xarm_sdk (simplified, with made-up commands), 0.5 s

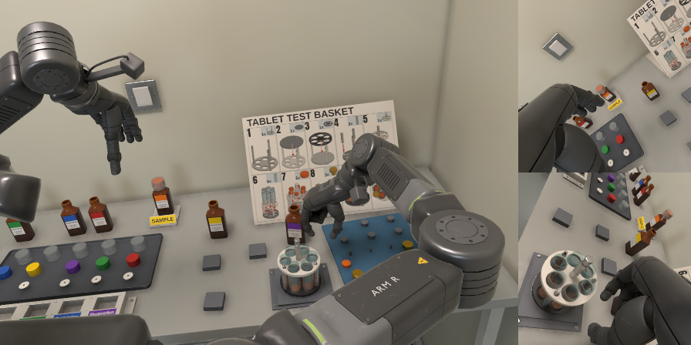R 516 -353 124, 0 1 -100, 28 96 1, 19, tips 14 23 124, 15 70 126, 6 44 74, -10 40 66, -22 39 59. L 437 -12 407, 0 0 -100, -100 0 0, 96, tips 15 12 123, 21 -106 124, 4 -106 125, -13 -107 122, -28 -104 102. Base. Camera -198 -300 721, 85 8 -51, 2 -99 -11
right.set_servo_cartesian([515.7, -353.4, 124.0, 179.5, -0.1, 163.7])
right.set_gripper_position(165)
right.move_thumb(14.5, 23.2, 124.2)
right.move_index(15.1, 70.1, 125.6)
right.move_middle(6.1, 43.6, 74.4)
right.move_ring(-9.8, 40.4, 65.8)
right.move_little(-21.5, 39.5, 59.2)
left.set_servo_cartesian([437.4, -12.0, 406.8, 180.0, -0.2, -89.8])
left.set_gripper_position(850)
left.move_thumb(15.1, 12.0, 123.1)
left.move_index(21.1, -105.6, 124.2)
left.move_middle(4.0, -106.2, 125.3)
left.move_ring(-12.5, -106.9, 121.5)
left.move_little(-28.1, -104.4, 102.2)
base.move(0.0, 0.0, 0.0)

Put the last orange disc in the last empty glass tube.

right.set_servo_cartesian([525.9, -409.6, 57.3, 179.7, 0.1, 177.6])
right.set_gripper_position(167)
right.move_thumb(14.5, 22.9, 125.0)
right.move_index(14.9, 70.3, 125.7)
right.move_middle(5.7, 43.6, 73.8)
right.move_ring(-9.8, 40.4, 65.9)
right.move_little(-21.1, 39.6, 58.5)
left.set_servo_cartesian([437.7, -12.4, 406.6, 180.0, -0.2, -89.8])
